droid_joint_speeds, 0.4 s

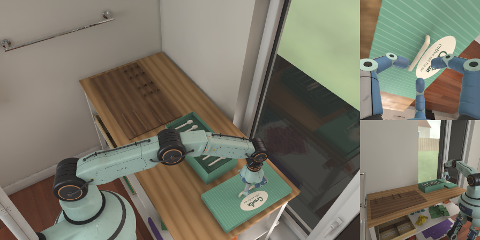R joints 111 73 41 3 68 68, -295 -653 81, -7 0 -100, -100 0 7, 44, tips 0 -30 133, 26 15 133, -26 15 132. Torso joints 281. Base. Camera -729 -33 1274, 58 -35 -73, -52 -85 0

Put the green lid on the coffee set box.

[0.00, 0.01, 0.00, 0.00, -0.01, 0.00, 0.69, 0.000, 0.000, 0.000, 0.000, 0.000, 0.000, 0.000, 0.000, 0.000, 0.000, 0.000, 0.000, 0.000]
